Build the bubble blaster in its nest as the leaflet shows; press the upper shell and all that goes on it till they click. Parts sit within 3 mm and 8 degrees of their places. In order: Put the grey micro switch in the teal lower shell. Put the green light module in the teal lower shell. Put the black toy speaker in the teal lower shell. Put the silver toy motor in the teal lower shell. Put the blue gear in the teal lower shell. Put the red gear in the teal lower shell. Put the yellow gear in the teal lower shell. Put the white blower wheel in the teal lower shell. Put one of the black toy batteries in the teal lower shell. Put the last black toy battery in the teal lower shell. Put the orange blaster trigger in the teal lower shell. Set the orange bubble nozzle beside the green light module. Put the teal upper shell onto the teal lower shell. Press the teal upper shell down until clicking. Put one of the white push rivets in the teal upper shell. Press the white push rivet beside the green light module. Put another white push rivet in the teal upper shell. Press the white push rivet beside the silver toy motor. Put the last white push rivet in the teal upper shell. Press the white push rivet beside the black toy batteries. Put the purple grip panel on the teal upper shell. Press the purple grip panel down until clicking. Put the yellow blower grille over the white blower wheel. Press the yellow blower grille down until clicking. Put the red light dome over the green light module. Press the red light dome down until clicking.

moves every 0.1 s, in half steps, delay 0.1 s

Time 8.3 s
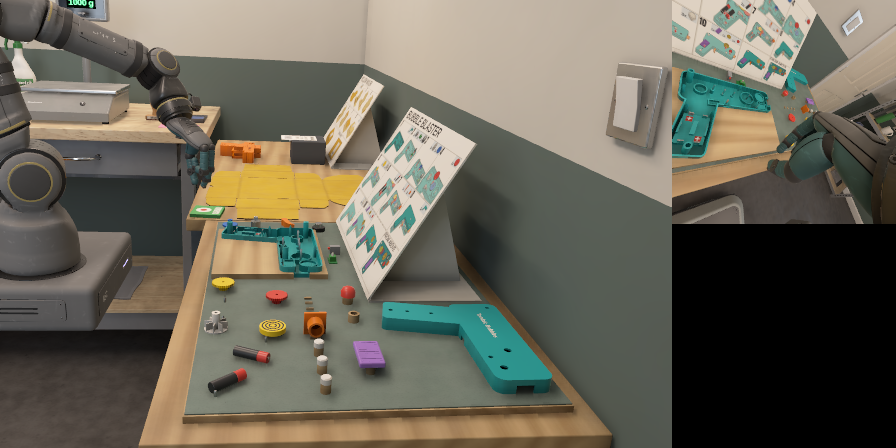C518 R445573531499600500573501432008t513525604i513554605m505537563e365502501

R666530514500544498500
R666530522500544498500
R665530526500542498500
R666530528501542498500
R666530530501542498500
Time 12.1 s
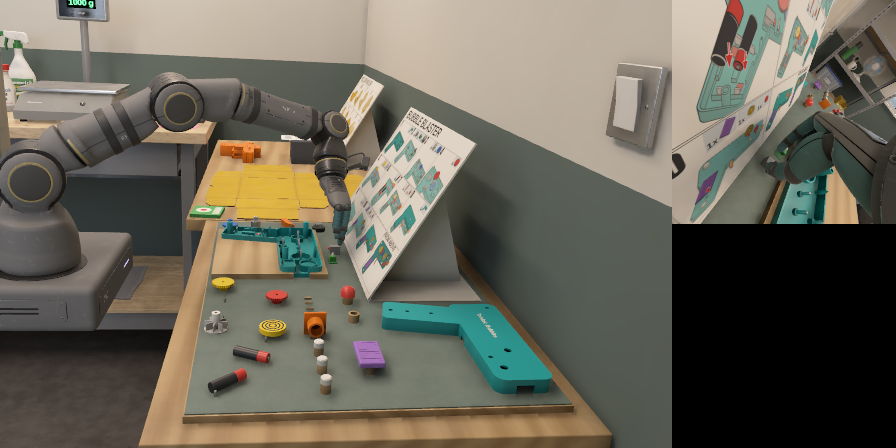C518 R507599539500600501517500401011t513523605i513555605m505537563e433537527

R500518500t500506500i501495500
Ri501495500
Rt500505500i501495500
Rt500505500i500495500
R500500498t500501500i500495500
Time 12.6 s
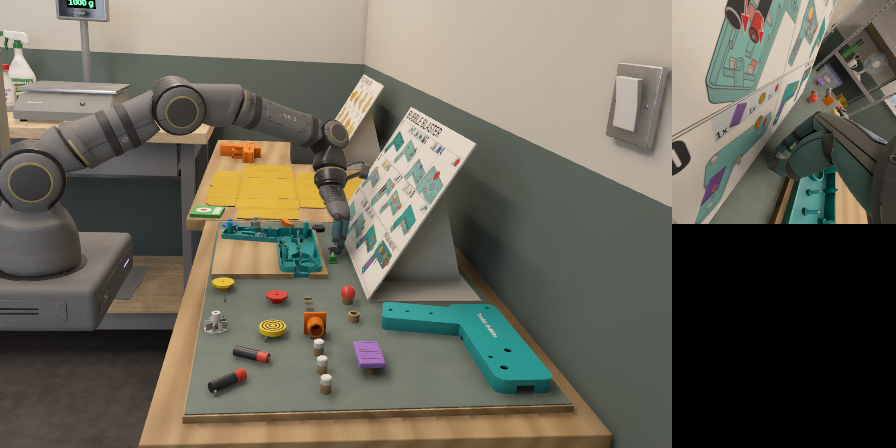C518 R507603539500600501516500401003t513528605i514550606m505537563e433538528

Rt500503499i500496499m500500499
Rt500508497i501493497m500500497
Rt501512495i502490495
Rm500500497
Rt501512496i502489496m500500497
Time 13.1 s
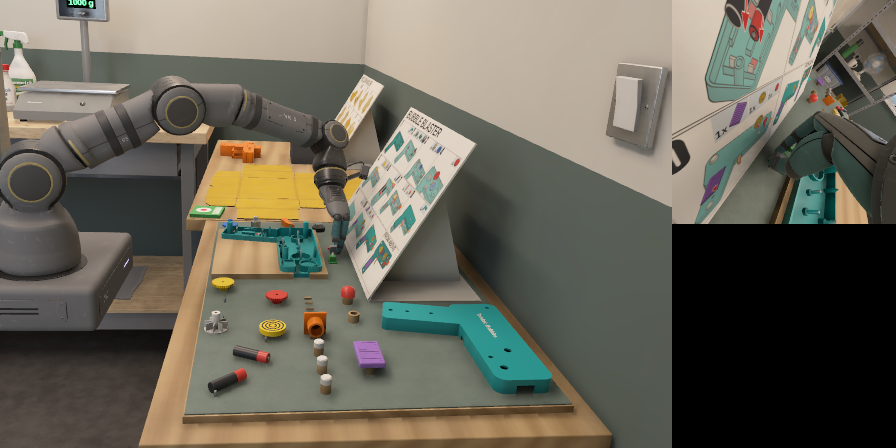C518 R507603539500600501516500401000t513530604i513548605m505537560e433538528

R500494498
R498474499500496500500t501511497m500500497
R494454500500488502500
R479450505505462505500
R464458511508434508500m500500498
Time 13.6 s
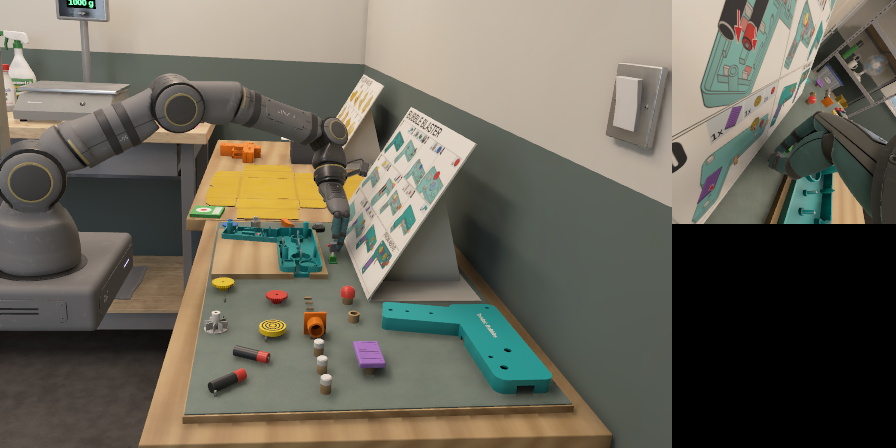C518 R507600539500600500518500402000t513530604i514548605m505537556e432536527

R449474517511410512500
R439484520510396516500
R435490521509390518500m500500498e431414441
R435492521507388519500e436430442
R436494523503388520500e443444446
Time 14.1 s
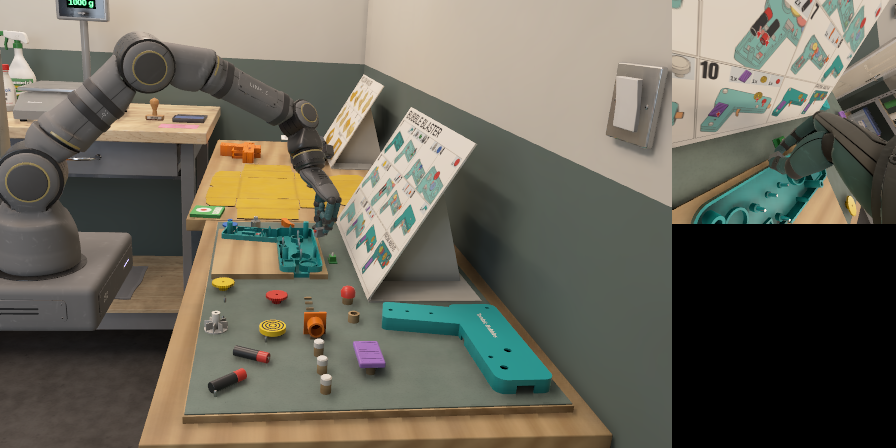C518 R498595542491599504565509425000t513530604i514548605m505537554e421518519

R436494524501388520500
R436494524497388521500
R438496524497394519500
R449508519496412516500
R464520513496436509500
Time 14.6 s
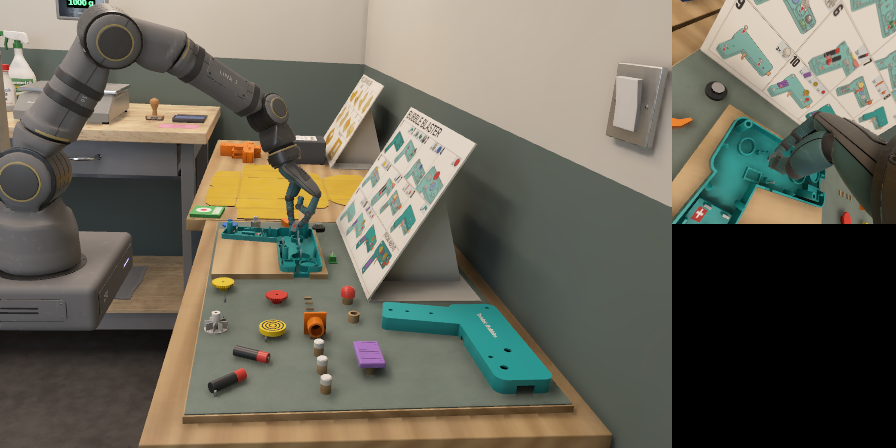C518 R485594546478597492597521488000t513530604i514548605m505537553e411509510

R479522507498462507500
hold
hold
hold
hold
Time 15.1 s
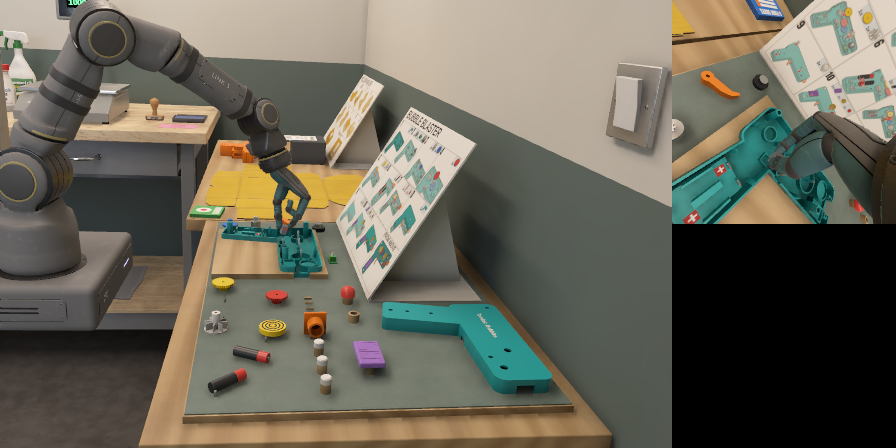C518 R480597548477596484596525515000t513530604i514548605m505537553e410508508

hold
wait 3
R500504500494498500500
R500510500487496499500
R498514500484494500500t503511496
R498516500485494500500
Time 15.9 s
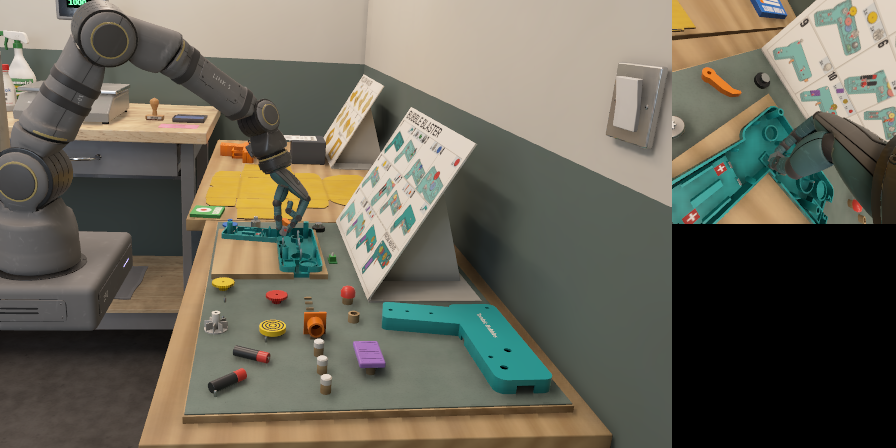C518 R480597548477595480595526515000t513530604i514548605m505537553e410509509

R498512499
R500508500
hold
hold
hold
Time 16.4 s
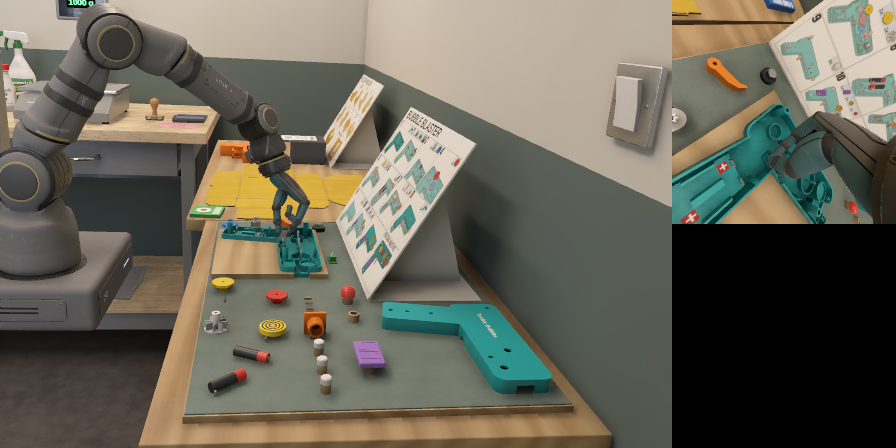C518 R480599548478594475595526516000t514530604i514548605m505537553e412510510

hold
Rt501511497
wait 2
R499500496500504500500
R500500494502506501500
R500500494502506501500
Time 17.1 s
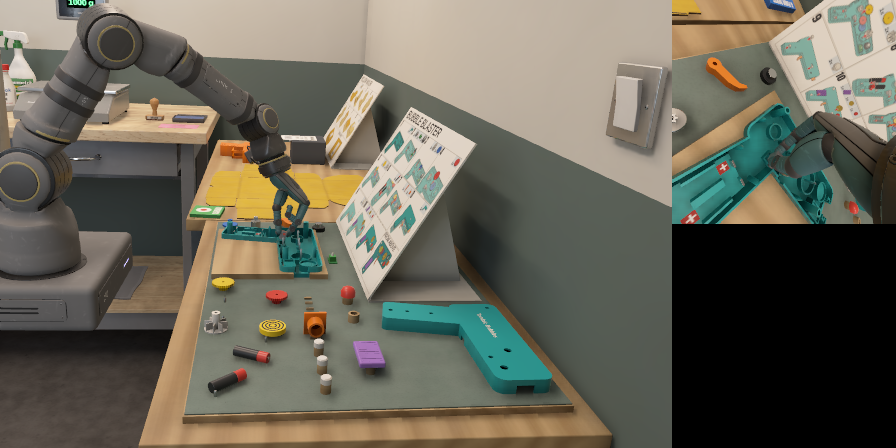C518 R480599548478594475595526516000t514530605i514548605m505537553e412510510

hold
R500504498
R500508498
hold
R500504500502500500500
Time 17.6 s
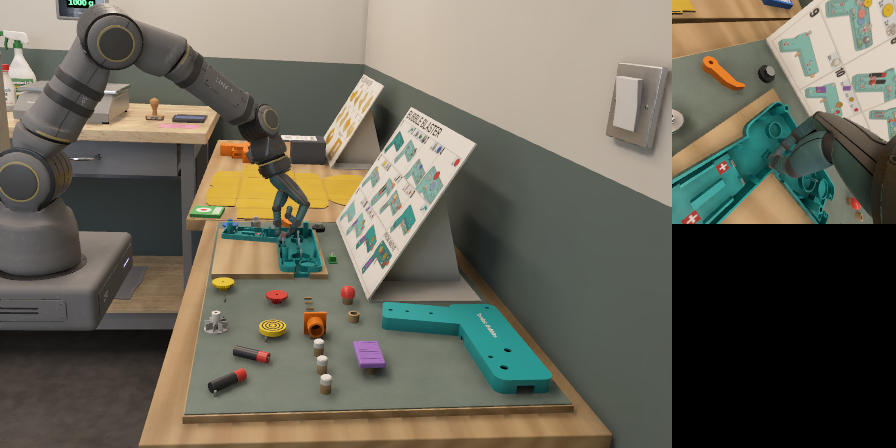C518 R480600547477594476595527514000t514530605i514548605m505537553e412510510

R500502500506502500500
R500500502513502501500
R501500498521504501500
R503498495525502502500t500511496
R505498495520500499500
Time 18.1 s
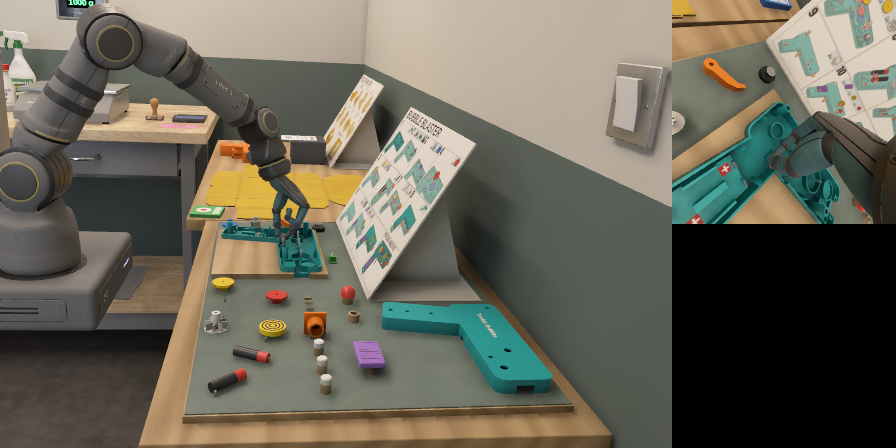C518 R480601548476595481595527514000t514530605i514548605m505537553e412510509

R505498497514496497500
R502498500506496490500
R500500498503496489500
R498500499502498485500
R497500497502500485500
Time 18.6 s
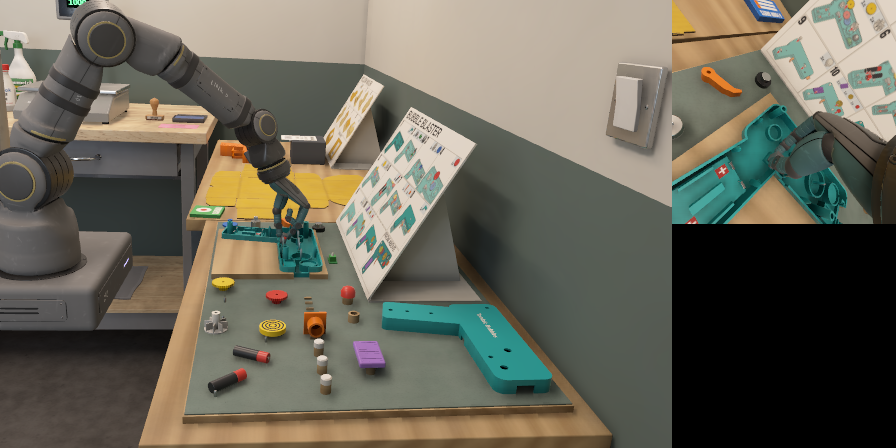C518 R480601548479597490596522518000t513530604i514548605m505537553e410508507

R498500499502500483500
R496500499502500483500
R496500499502500483500
R496500499502500483500
R495500497502500483500
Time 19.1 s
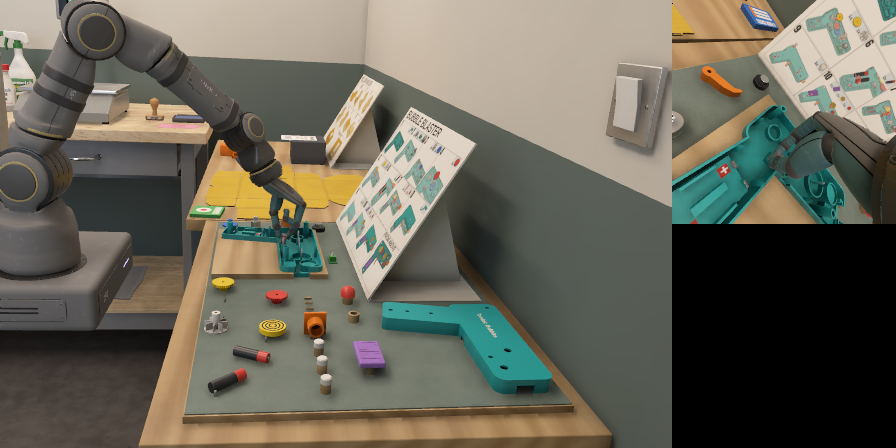C518 R480601548490599491598511518000t513530604i514548605m505537553e406507509

R496500499502500485500
R496502499501500489500
R498502499
hold
R500502498
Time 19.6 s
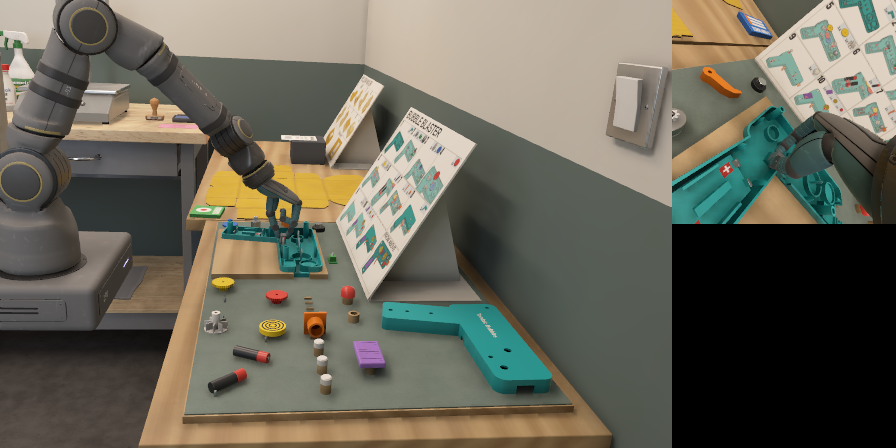C518 R480601547499600492598502518000t513531604i514548605m505537553e402505510

hold
hold
hold
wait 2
R500504498
R500506498
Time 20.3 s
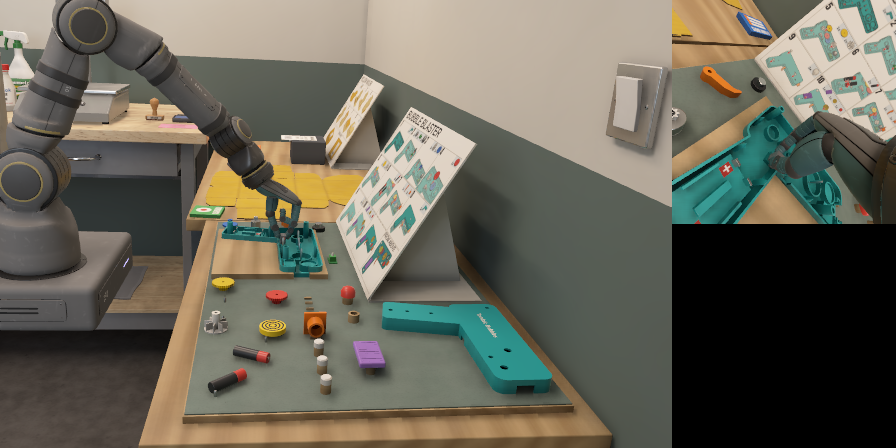C518 R480601547499600492598502518000t513531604i514548605m505537553e402505510

hold
hold
hold
hold
hold
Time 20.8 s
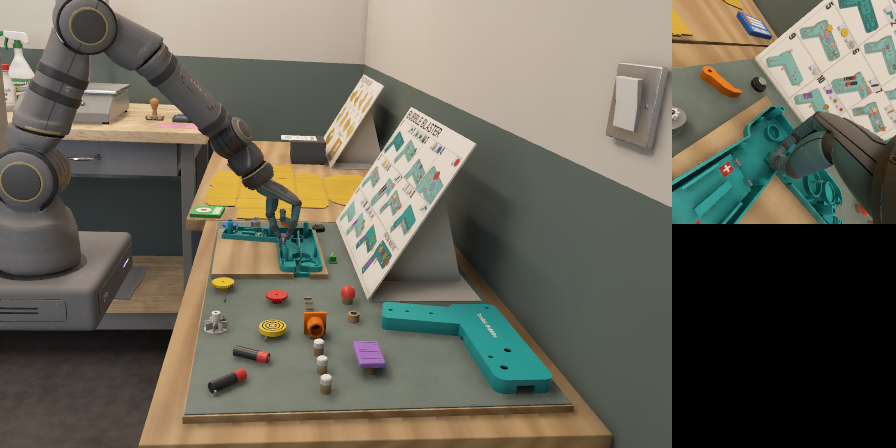C518 R480601547500600493598502518000t513531604i514549606m505537553e402505510

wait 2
R500500498
R500496498
R500494498497500505500
R501494498496502509500
R504496499493504512500
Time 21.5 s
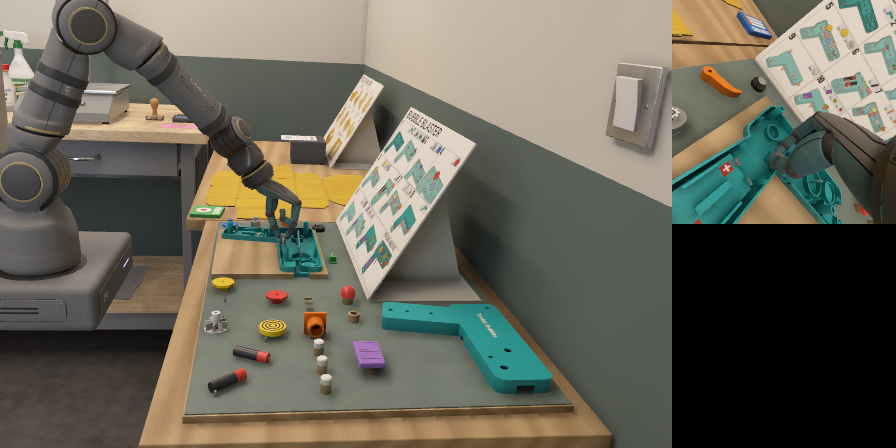C518 R479601547499600492598502518000t513531604i514549606m505537553e402505510

R504496499491504515500
R504498499492504517500
R504498499492504517500
R504498501492504517500
R504500501492504517500
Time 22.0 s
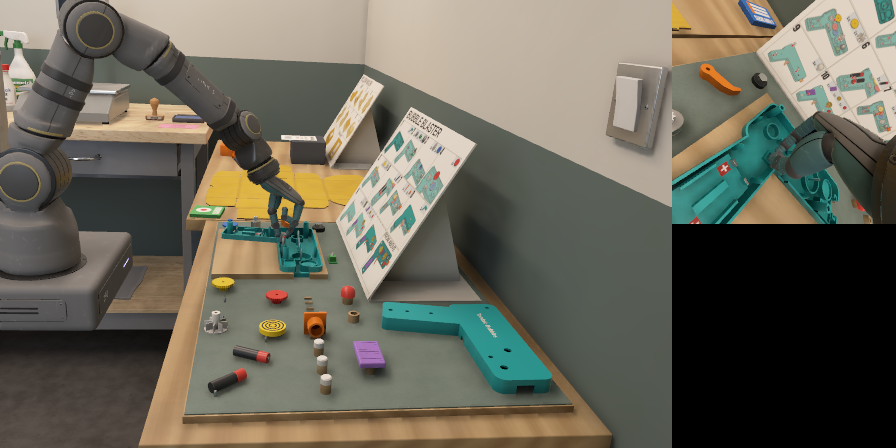C518 R480600547490599487598512515000t513531604i514549606m505537553e405506510

R504498501492504517500
R504498499492504517500
R502498500
Rt502509497
hold
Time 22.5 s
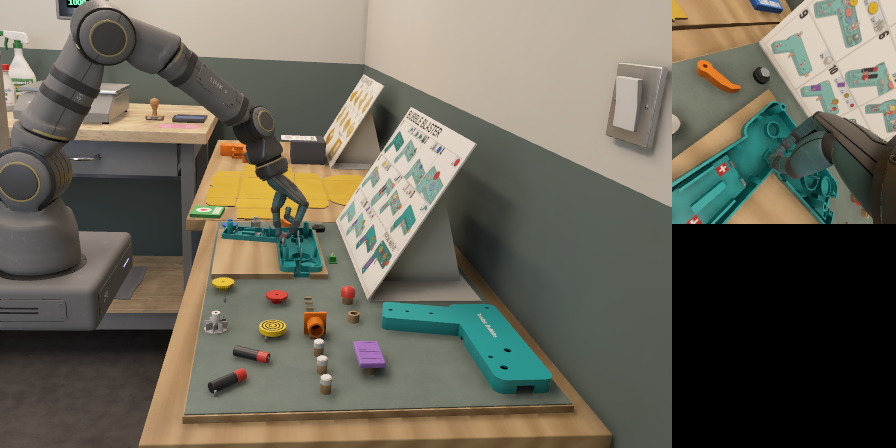C518 R480600547479596482597523512000t513531604i514548606m505537553e410509510

hold
hold
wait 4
R502498500502504500500
R502498500502506501500
R502502500
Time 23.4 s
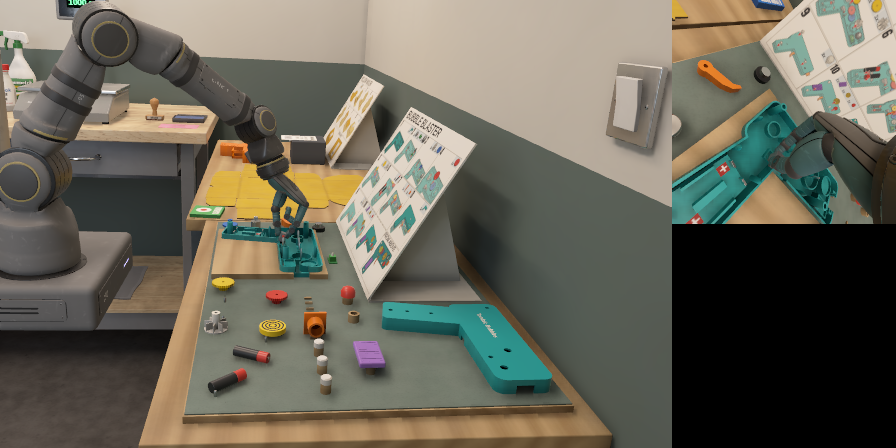C518 R480600547478596482596524511000t513531604i514548605m505537553e410509510

R502506500
R502508500
R500506500502502500500
R500502500506502500500
R500500500513502501500
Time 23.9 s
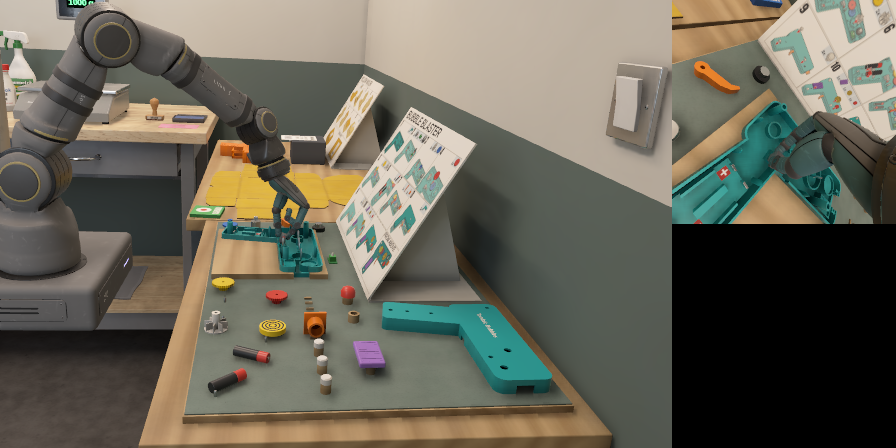C518 R480601548477596484597525509000t513531604i514548605m505537553e411509510

R501498498521502501500
R501498496525502502500
R503498495520500499500
R505500495514496497500
R503500497506496492500
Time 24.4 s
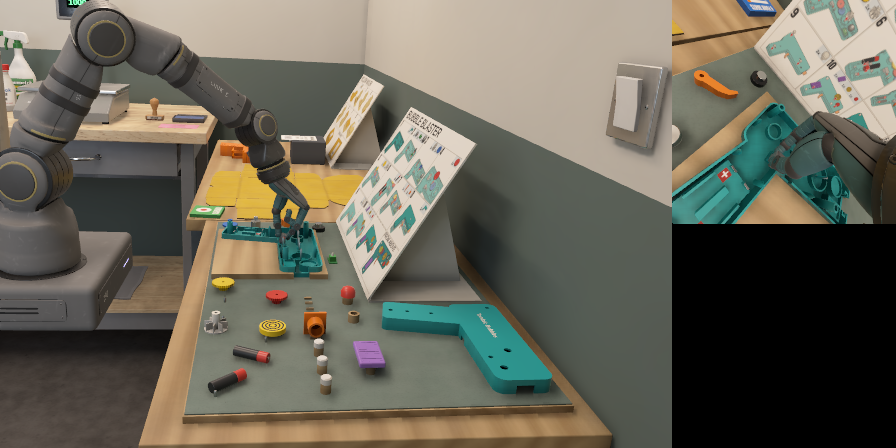C518 R480601548476597495596524510000t513531604i514548605m505537553e410508508

R501500498503496487500
R498500499502498485500
R498500499502500485500
R496500499502500483500
R496500499502500483500
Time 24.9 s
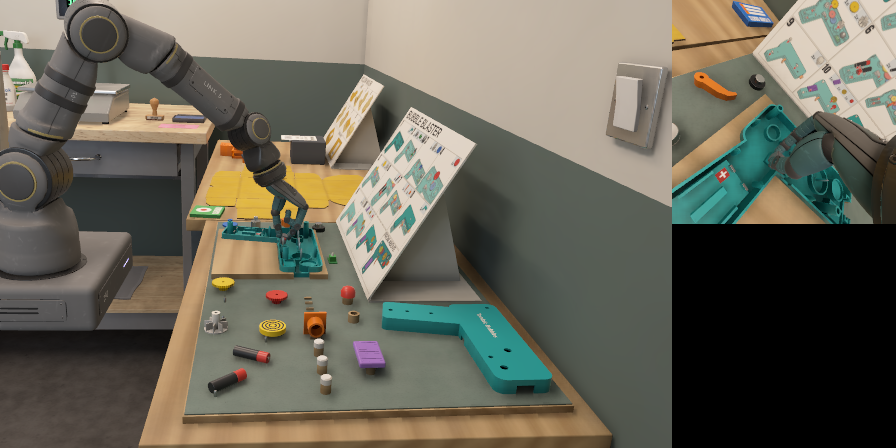C518 R480601547484599498598517513000t513530604i514548605m505537553e407507508

R496500499502500483500
R496500499502500483500
R496500499502500483500
R496500499502500485500
R496500499503500489500
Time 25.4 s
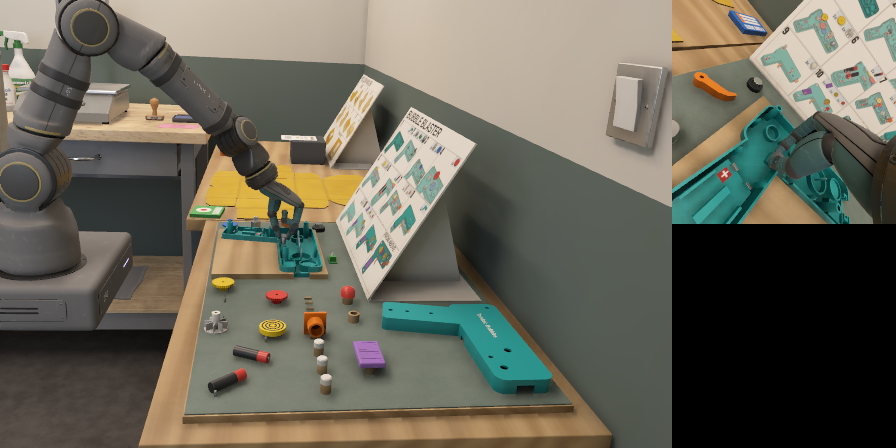C518 R480601547495600499599505513000t513530604i514548605m505537553e403505510

R498500499
R500500498
hold
hold
hold
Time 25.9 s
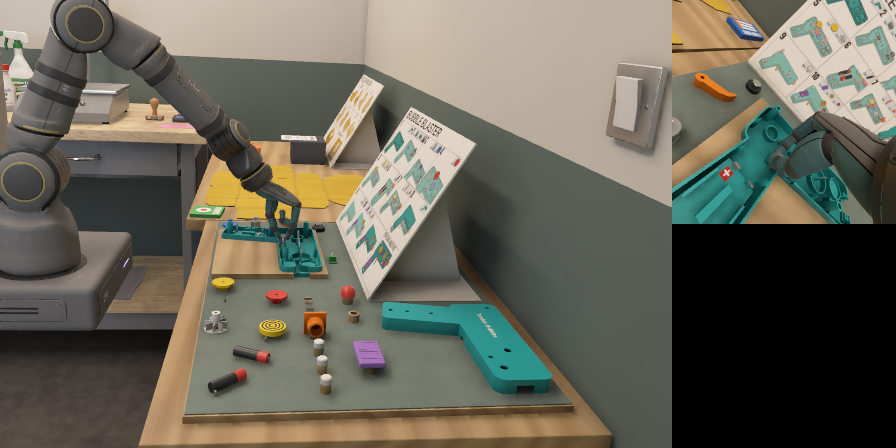C518 R480601547500600500599500513000t513530604i514548605m505537553e401505511

Rt500510497i502487495
hold
hold
R500502498t501505499i501494498
R500504498t501501500i500501500
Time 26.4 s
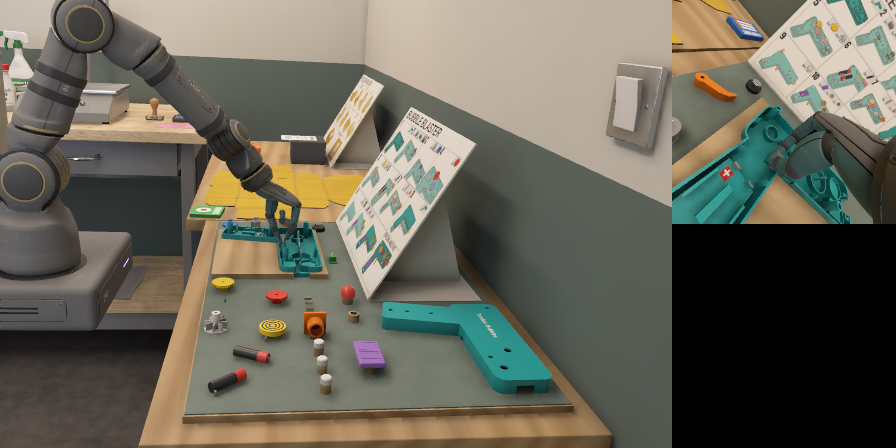C518 R480601547500600500599500513000t513530604i513547605m505537553e401505511

Rt501500500i500502500
R500502498t500499499i500502500
Rt500498500i500502500
Rt500497500i500502500
R500496498t500498500
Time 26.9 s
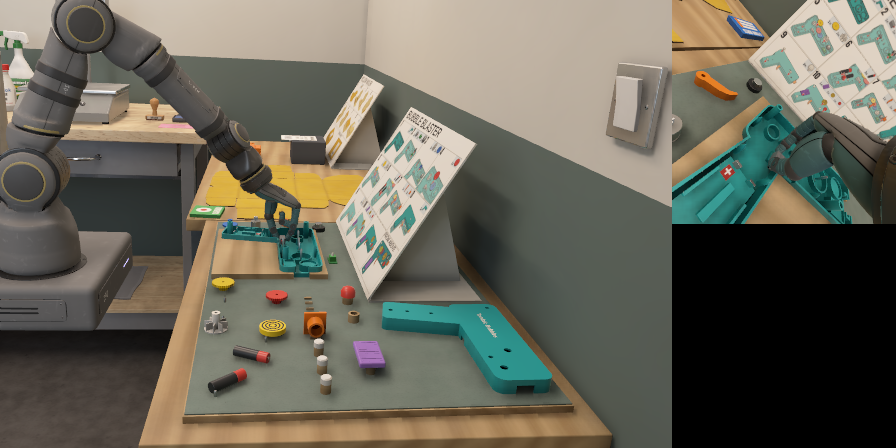C518 R479602547500600500599500513003t513528604i513550605m505537553e401505511

R501488498500498500500i499502500m500501503
R503464497498494500500m500499503
R507444494498486500500t500498500i500502500m500499507
R519444485494464500500t500495500i500505500
R531458478489440499500
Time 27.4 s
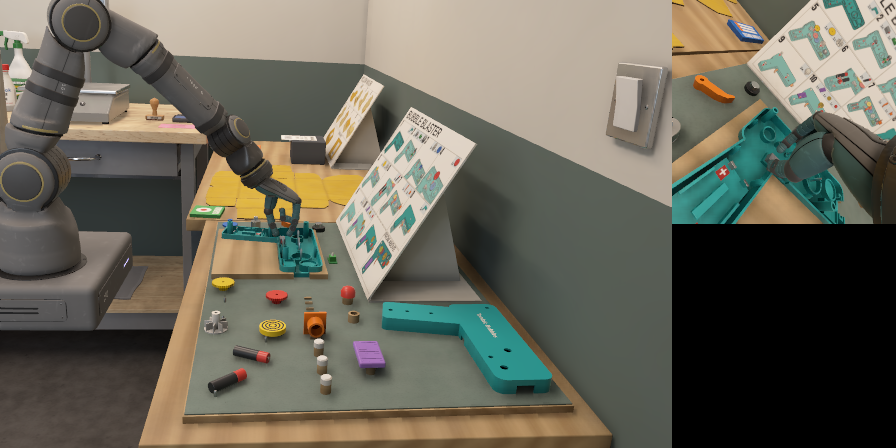C518 R480598547500600500599500515007t513526604i513553606m506537557e400504510

R546474468486416495500m500500502
R555484463485402491500m500500502e560532388
R558486459486394487500
R561482456490390484500
R562480453491388482500
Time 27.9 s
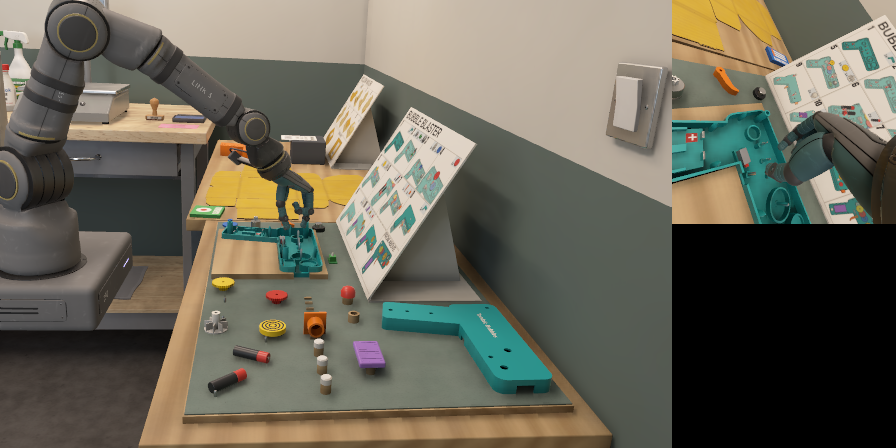C518 R487593542504600491579502561013t513521604i513558606m506536562e406507495

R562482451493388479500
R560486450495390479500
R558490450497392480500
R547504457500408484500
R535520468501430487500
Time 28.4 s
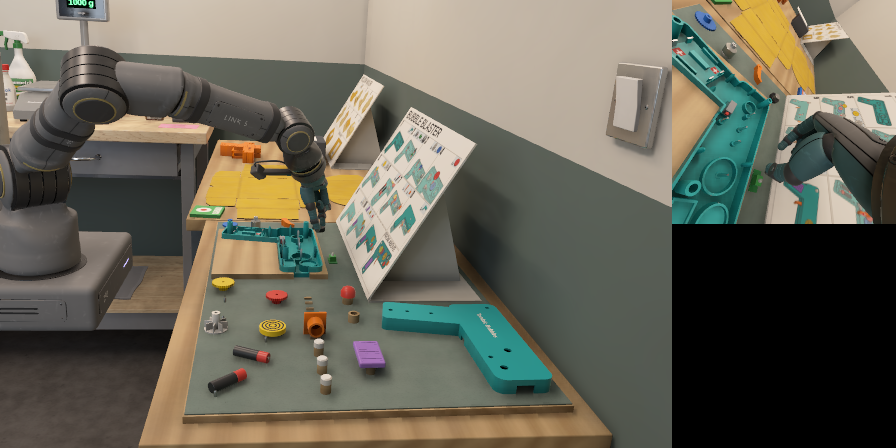C518 R499590533521598495519500598013t513521604i513558606m506536562e421527471

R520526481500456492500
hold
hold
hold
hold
